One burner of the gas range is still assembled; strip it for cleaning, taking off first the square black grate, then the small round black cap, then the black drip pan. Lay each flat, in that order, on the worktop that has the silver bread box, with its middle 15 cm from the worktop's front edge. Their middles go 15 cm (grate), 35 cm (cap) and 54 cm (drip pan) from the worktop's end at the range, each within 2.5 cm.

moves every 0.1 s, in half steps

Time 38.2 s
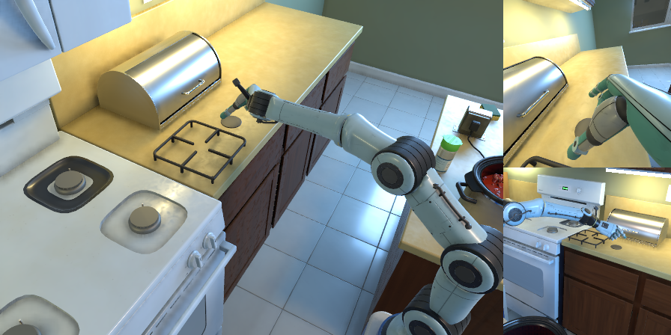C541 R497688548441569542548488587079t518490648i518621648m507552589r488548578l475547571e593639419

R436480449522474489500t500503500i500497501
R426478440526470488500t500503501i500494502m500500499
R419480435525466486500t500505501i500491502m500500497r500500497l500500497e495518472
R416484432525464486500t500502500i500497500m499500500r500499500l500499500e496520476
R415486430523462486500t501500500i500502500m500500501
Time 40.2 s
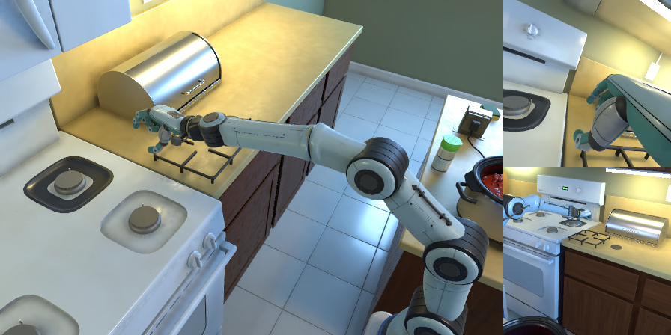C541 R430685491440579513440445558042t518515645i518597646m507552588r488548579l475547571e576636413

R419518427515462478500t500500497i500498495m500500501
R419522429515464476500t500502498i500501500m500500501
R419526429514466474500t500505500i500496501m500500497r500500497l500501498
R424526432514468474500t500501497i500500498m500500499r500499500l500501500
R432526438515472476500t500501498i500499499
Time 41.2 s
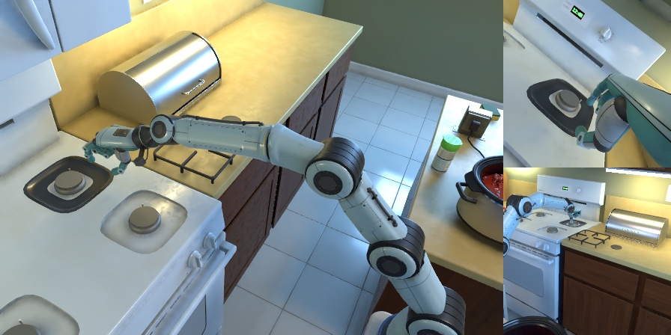C541 R406694469461591510411459521032t519521641i518590642m508552583r488548574l475548567e555640415

Rm500500496r500500497l500500497
Rm500500496r500501497l500500497
Rt499495499i499505498m500500508r500502505l500499506
R498506500m500499509
R497522503m500500508r500500507
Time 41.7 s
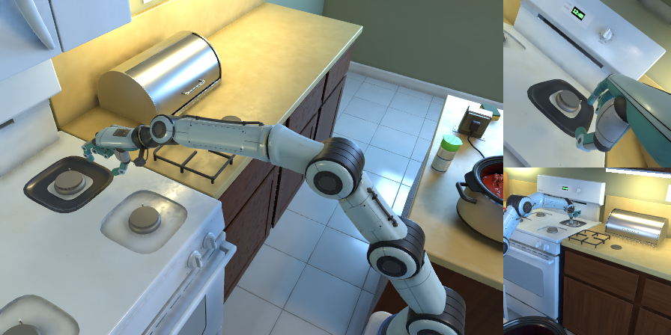C541 R406694468460591510411459521037t518517640i518594641m508551586r489549576l474546569e555640415

R493538504r499500502
R491550506r500499501
R491548506
R495544505
R499530502
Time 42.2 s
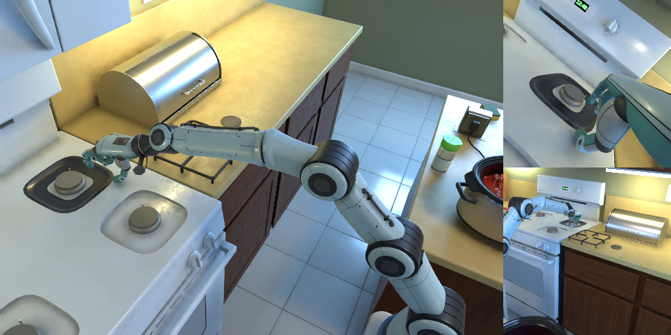C541 R405702469460591510411459521039t518516639i517595640m508552588r489548578l474546571e552643416

R498516500
R492514502500498500500
R482512504500496502500
R475510508500492502500t500497502i500500501
R472510511499490504500
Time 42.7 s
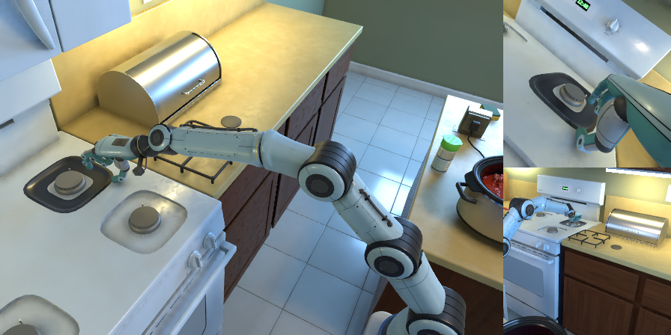C541 R403703470460591509411459519037t518518639i517595641m508552588r489548578l474546571e551645417

R471510515499490504500t500496503
R472510521499490506500t501496502
R473512525501490506500t500497502i501501500
R476514528501490506500
R478514528501490506500t498498502
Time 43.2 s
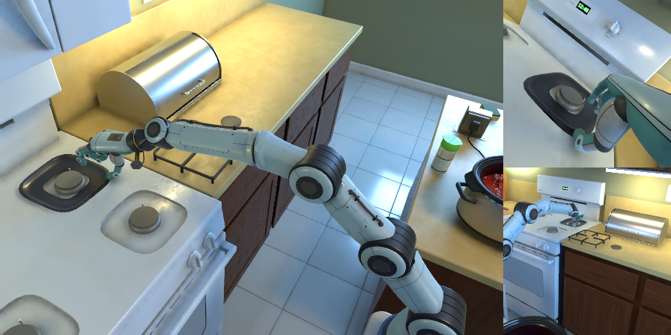C541 R399702473458590507411457513042t521514641i518596641m508552588r489548578l474546571e547651421

R478516530499490506500t496499502
R478518530500490508500t494501501i500500501
R478520530500490508500t492503501
R480520521t493503501
R486516512t495500500
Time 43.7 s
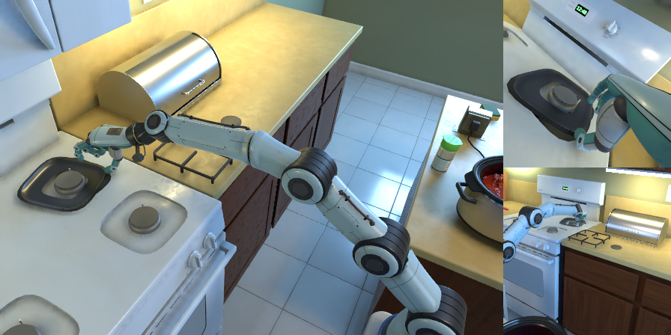C541 R396701479455589504411455508039t518517642i518596642m508552588r489548578l474546571e544657426

R491516504501498504500
Rt498496500
hold
Rt498495501
R495514503t499495501
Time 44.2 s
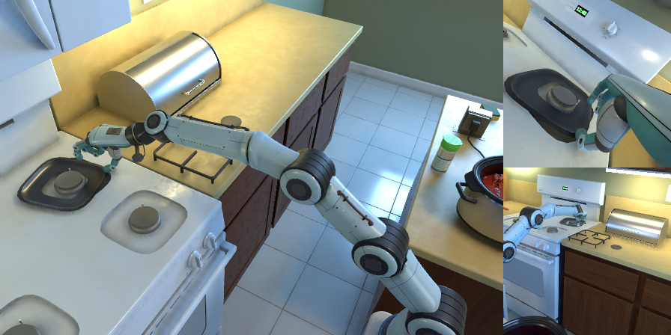C541 R395702479454589504412454507039t516517641i518596642m508552588r489548578l474546571e544658427

R492514510
R488516517t499495501
R485516522
R483518525t497496501
R482520527t495498501
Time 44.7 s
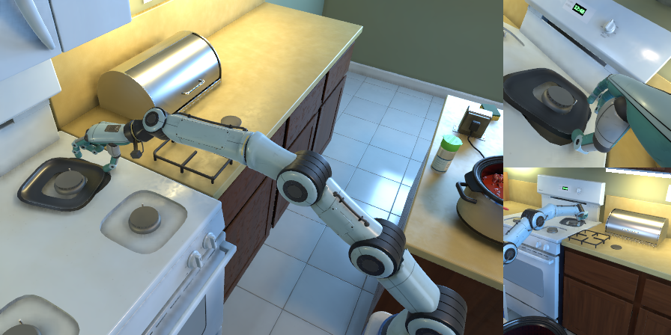C541 R394701481455589503411454508044t524511641i518596642m508552588r489548578l474546571e542661428

R480522527t492500500
R482522521t492501500
Rt495498500
hold
Rt498496501
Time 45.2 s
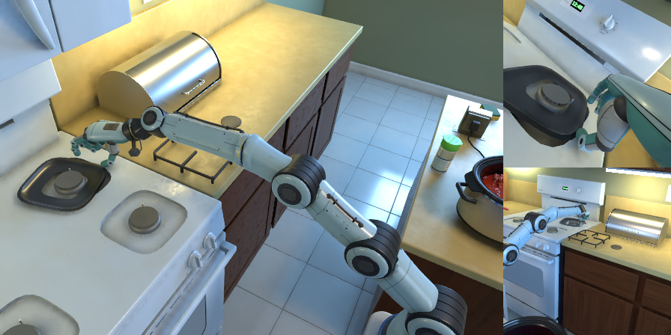C541 R392702484454589504411454507038t515517640i518596642m508552588r489548578l474546571e540666431

hold
Rt499495501
R497512505t500495501
R501510512
R506506517t501495501
R509504520
R511494520t499494501
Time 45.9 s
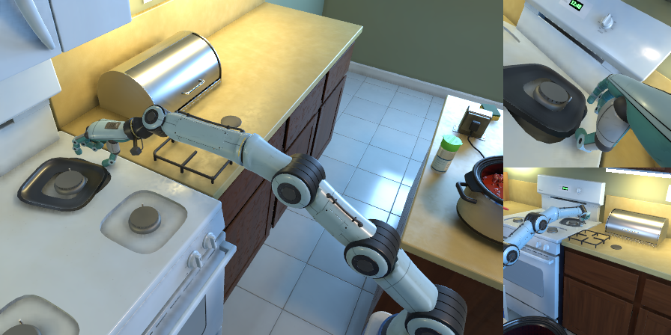C541 R392702486454589504412454507039t518517641i518596642m508552588r489548578l474546571e540666432

R508480517
R511474504
R512478483500502500500t500499500
R517488461500504498500t501502500
R520496446500506498500
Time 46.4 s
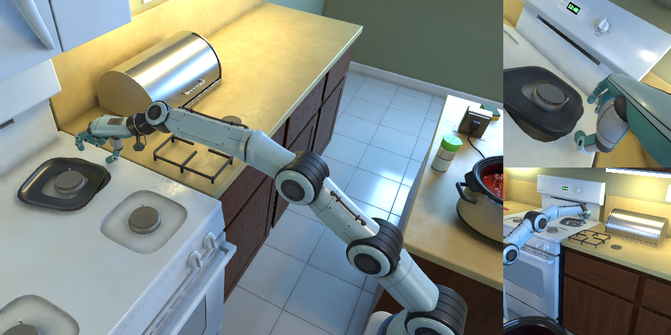C541 R395698486454589504412454508043t517513641i518596642m508552588r489548578l474546571e542662431

R522502439501506496500t501502499
R522500439501508496500
R520506448
R515514459500504498500
R511522477
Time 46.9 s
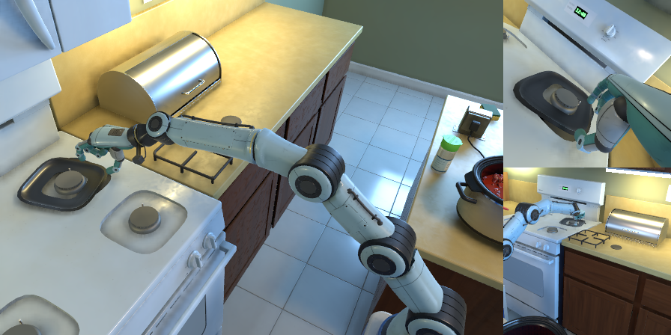C541 R399699474456589506411455512040t518515640i518596642m508552588r489548578l474546571e548651422

R505528488
R501524496
R500516498
R494514501
R485512506
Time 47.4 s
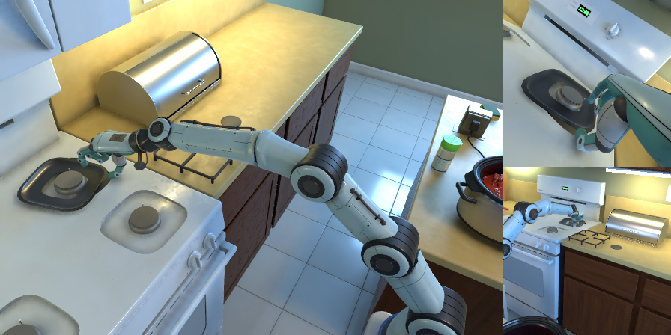C541 R400702473456590506411456512039t517517640i518596642m508552588r489548578l474546571e548650421

R478512511500498500500t501498501
R478510520500494502500t500497502
R481510525501492504500t500496502
R483510531499490506500t499496502
R486514526499492506500
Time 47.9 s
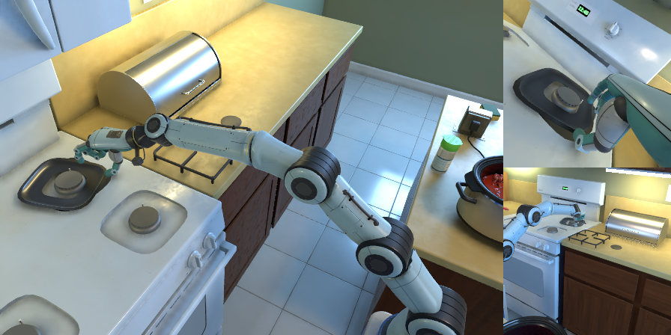C541 R397702476455589505411455509041t521514641i518596642m508552588r489548578l474546571e545655424

R488514519t497498502
Rt496498502
Rt494499501
hold
Rt493500500
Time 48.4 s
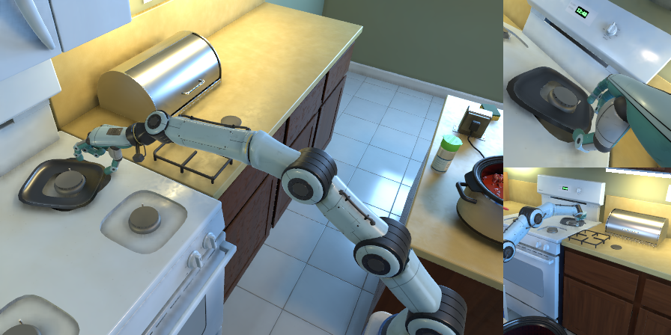C541 R396701478454589504412454507041t520514642i518596642m508552588r489548578l474546571e544657426

Rt494499501
Rt494499501
hold
R503512503t495498500
R510510506
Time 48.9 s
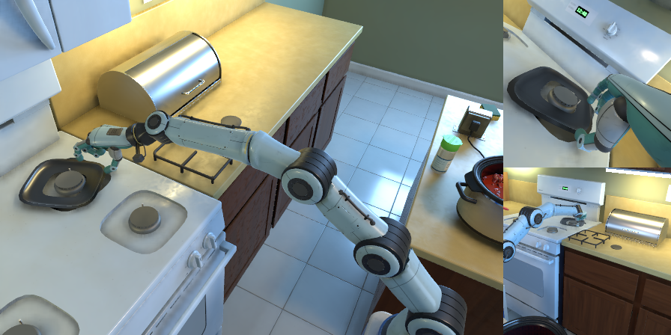C541 R396702478454589504412454507039t517517642i518596642m508552588r489548578l474546571e545657426

R516506506
R520498506t498494500
R519486504t500493501
R517476502t503497498i500498497
R516478488499500494500t504504493i500496494
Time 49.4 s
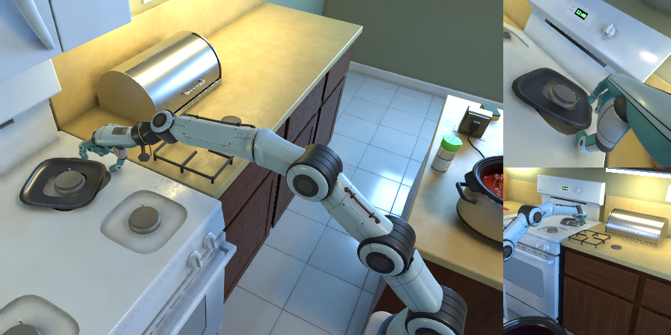C541 R399700479453588504412453507042t515514641i518596642m508552588r489548578l474546571e548654426

R514486472499500488500t503506499i500497500m500500499l500500499
R514498457498502482500t501501498i499500498m500501500l501500500
R513504452500502482500t501502494i500497493
R511508450499502480500t502506490i502494490m500500501
R506512449499502480500t502509492i502492493
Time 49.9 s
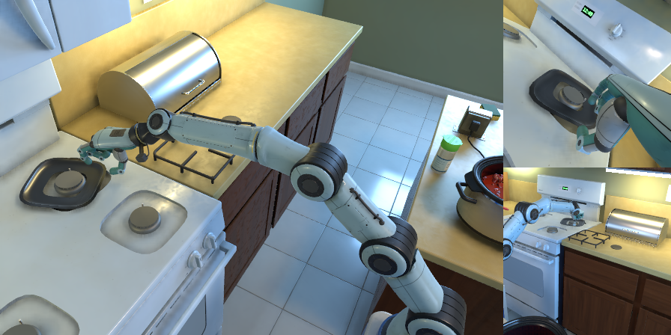C541 R402700471463593503408463508031t519521632i519589632m508552588r489548578l475546571e549649422

R501516452497504480500t502510496i502491497
R499520451498502482500t500500499i500499499m500500499
R496522456498502482500t499495501i500499500m500500499
R497520462498502484500t500497500i500497500
R496512474t500503500
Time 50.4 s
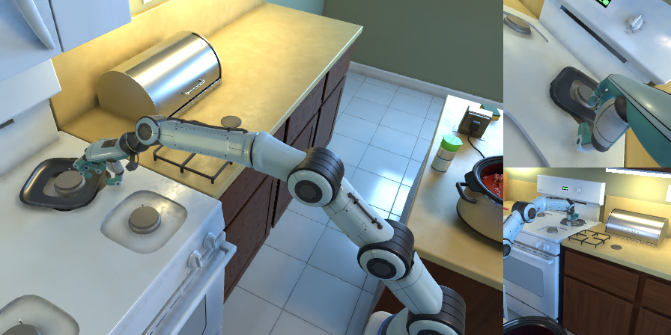C541 R403704462475597502404475511025t519524629i520582629m508552588r489548578l475546571e546650417

R499506488t501505499i501496500m500500501
Rt500505500
Rt501504500
Rt501503500i500499500
Rt500501500
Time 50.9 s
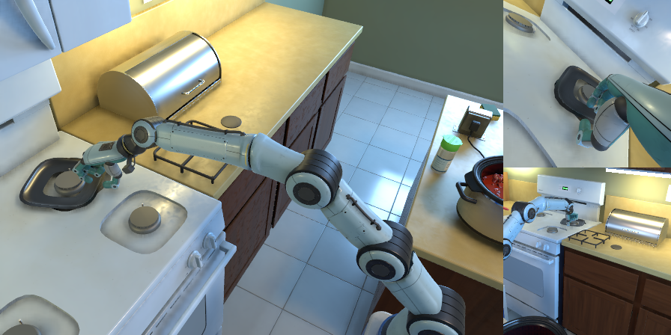C541 R403705460478597502403477511015t521532628i521578629m508552589r489548578l475546571e545650416

Rt500502499i500496499m500500498r500500499l500500499
Rt499500500i499500500m500500499r499500500l499500500
R502500500t500501500i500499500l499500500
Ri500502501m500500501r500500501l500500501
hold
R500500500l501500500
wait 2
R499510502
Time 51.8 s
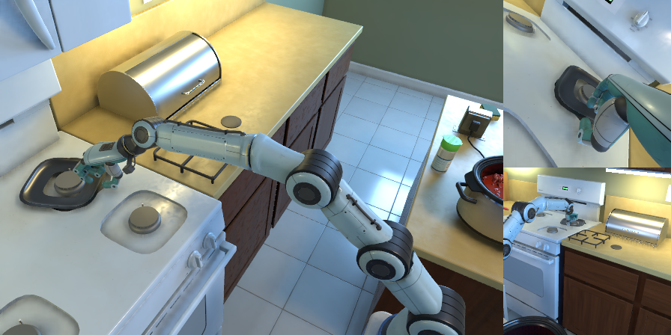C541 R403705460478597502403477511014t520533628i521578630m508552588r488548579l475546571e545650416

R498520507
R498526507
R497524505
R499516502
R496510501
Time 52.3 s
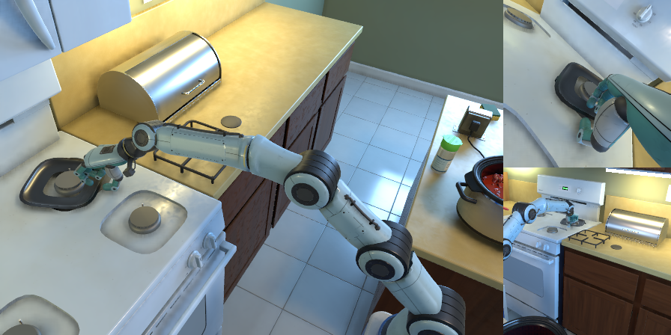C541 R402708461477597502403477511014t521533628i521578630m508552588r488548579l475546571e544651417

R492510502
R488508501t500502500i500498500
R484508502t500501500i500499499
R482508502t500503499i500497498m500500498r500500498l500500499
R486508501t501507498i501494497m500500496r500500496l501500497
